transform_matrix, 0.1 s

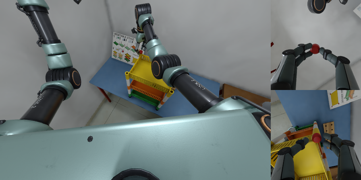R 676 -108 431, 2 -2 -100, 70 -72 2, 39, tips 0 -28 145, 12 28 146, -12 28 146. L 690 82 785, 54 -83 -15, 50 46 -74, 16, tips 0 17 144, 12 -17 146, -12 -16 145. Base. Camera 119 -6 901, 45 -5 -89, -11 -99 0
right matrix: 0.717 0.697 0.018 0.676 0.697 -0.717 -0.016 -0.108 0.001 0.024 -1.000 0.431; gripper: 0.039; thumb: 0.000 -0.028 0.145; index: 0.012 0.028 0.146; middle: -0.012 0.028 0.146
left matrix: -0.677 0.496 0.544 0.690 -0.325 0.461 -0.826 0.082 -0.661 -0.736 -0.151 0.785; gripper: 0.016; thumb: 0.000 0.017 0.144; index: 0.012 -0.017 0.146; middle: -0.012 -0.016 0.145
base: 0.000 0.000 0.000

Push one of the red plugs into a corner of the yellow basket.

right matrix: 0.717 0.697 0.018 0.677 0.697 -0.717 -0.016 -0.108 0.002 0.024 -1.000 0.455; gripper: 0.040
left matrix: -0.678 0.495 0.543 0.690 -0.324 0.462 -0.826 0.082 -0.660 -0.736 -0.153 0.785; gripper: 0.002; thumb: 0.000 -0.010 0.131; index: 0.012 0.008 0.135; middle: -0.012 0.008 0.133
